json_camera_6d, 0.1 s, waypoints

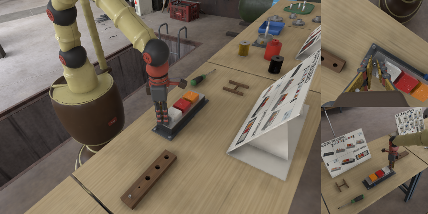R 11 46 810, 9 76 65, 9 -65 75, 13. Base. Camera 628, -8 -76 -65
{"arm": {"position": [0.011, 0.046, 0.810], "rotation": [-0.992, 0.006, 0.130, 0.094, -0.653, 0.752], "gripper": 0.013}, "base": [0.000, 0.000, 0.000]}

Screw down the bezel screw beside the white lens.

{"arm": {"position": [0.012, 0.049, 0.807], "rotation": [-0.820, 0.426, -0.383, -0.565, -0.495, 0.660], "gripper": 0.013}, "base": [0.000, 0.001, 0.000]}
